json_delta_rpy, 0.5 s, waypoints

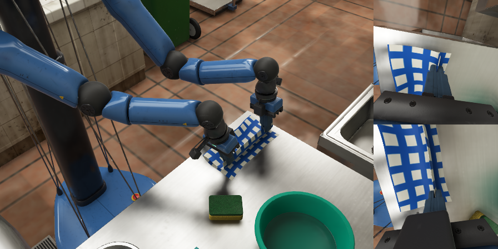R 614 202 45, 12 26 -96, 99 0 13, 2. L 614 398 41, 13 -1 -99, 99 0 13, 2. Camera 1079 -393 936, -53 48 -70, 71 70 -5

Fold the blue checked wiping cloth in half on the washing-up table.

{"right": {"position": {"x": 4.1, "y": -0.5, "z": -17.6}, "rotation": {"roll": 0.0, "pitch": -0.2, "yaw": 0.0}, "grip": 0.15}, "left": {"position": {"x": 4.5, "y": -0.6, "z": -16.8}, "rotation": {"roll": 0.2, "pitch": 0.0, "yaw": 0.0}, "grip": 0.15}}
